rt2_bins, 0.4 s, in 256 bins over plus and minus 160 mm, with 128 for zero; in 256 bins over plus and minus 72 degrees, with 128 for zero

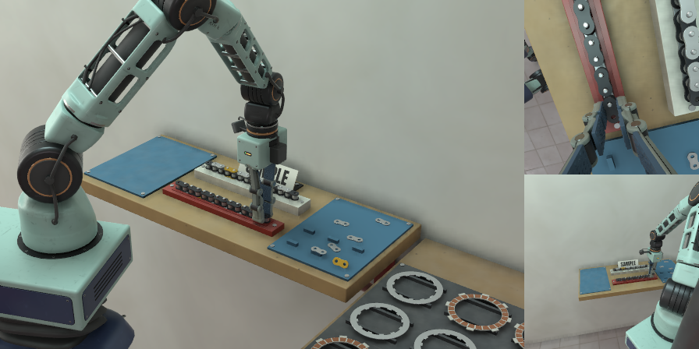R 388 -275 921, 0 0 -100, 93 -38 0, 17. Base. Camera -1154 -693 1846, 85 23 -47, 26 -97 0

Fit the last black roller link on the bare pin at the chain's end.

0 128 128 128 128 128 128 196 128 128 128
